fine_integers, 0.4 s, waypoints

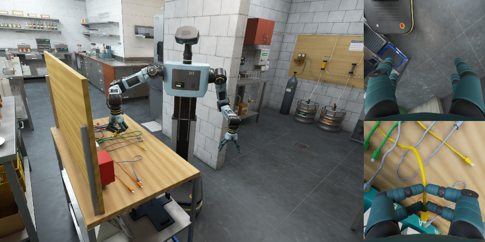R 433 -390 973, 0 0 -100, 6 100 0, 0, tips 19 -7 109, 19 9 109, -19 9 108, -19 -9 109. L 272 339 834, 0 0 -100, 0 100 0, 112, tips 19 66 131, 19 -66 131, -19 -66 131, -19 66 131. Base. Camera 1498 46 1540, -92 -4 -39, -6 100 5
43290,-39004,97255,908,31396,68,0,1856,-693,10911,1857,885,10870,-1857,865,10847,-1857,-872,10859,27165,33914,83449,-4,-31389,-43,11170,1857,6602,13109,1857,-6609,13105,-1857,-6609,13105,-1857,6599,13110,0,0,0

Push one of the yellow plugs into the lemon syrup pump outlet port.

43152,-43015,96785,10909,29468,-18,0,1857,830,9398,1857,-1270,8656,-1857,-1274,8694,-1857,1262,8688,27204,33955,83419,-97,-31440,-89,11170,1857,6610,13105,1857,-6607,13105,-1857,-6607,13105,-1857,6613,13102,-27,23,-4
